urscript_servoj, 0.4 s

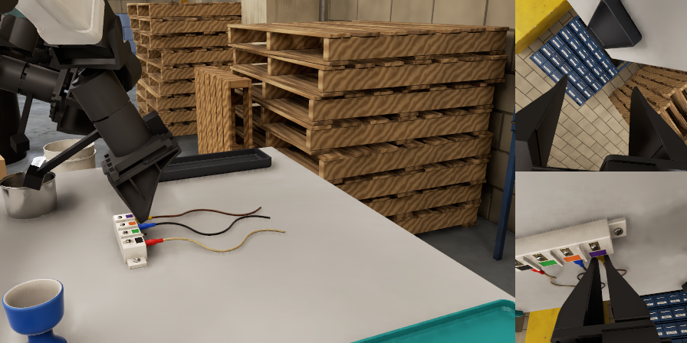R joints 55 32 85 50 113 62, 335 44 25, 43 -6 -90, 16 99 1, 9. L joints -23 -32 160 -11 54 25, 354 300 99, 90 -26 -36, -2 78 -62, 75. Camera 158 -595 302, 47 82 -32, 86 -50 -1
servoj([0.9663, 0.5634, 1.4827, 0.8763, 1.9716, 1.0833]) # right
rq_move(225) # right
servoj([-0.4063, -0.5614, 2.7968, -0.1991, 0.9345, 0.4442]) # left
rq_move(0) # left

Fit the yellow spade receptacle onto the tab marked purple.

servoj([0.9663, 0.5634, 1.4779, 0.8851, 1.9719, 1.0821]) # right
rq_move(174) # right
